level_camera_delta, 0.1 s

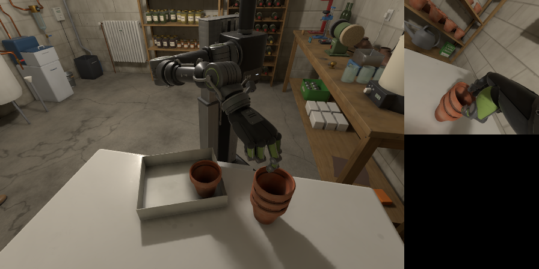R 133 322 323, 12 97 -19, 52 -23 -82, 35, tips 16 25 113, 26 75 114, 7 75 115, -12 46 63, -26 44 58. Camera 496, -2 61 80, 100 3 0

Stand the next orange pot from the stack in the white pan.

R499524499500500500481t500508500i500493499m500492500r500500500l500500500
